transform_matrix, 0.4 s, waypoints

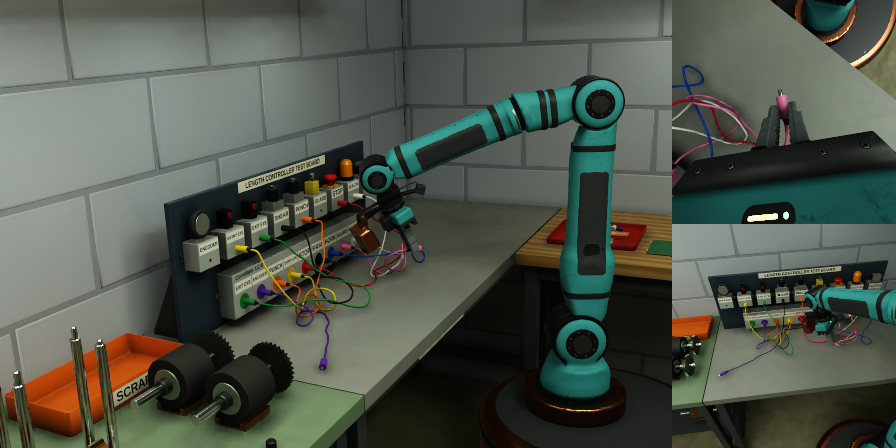R 417 217 114, -20 -37 -91, -89 46 1, 14. Camera -695 1761 668, 64 -72 -25, -75 -65 -5
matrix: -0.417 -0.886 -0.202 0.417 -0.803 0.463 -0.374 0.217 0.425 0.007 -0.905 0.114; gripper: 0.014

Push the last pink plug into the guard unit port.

matrix: 0.221 -0.970 0.104 0.494 -0.876 -0.244 -0.417 0.229 0.429 0.001 -0.903 0.169; gripper: 0.000
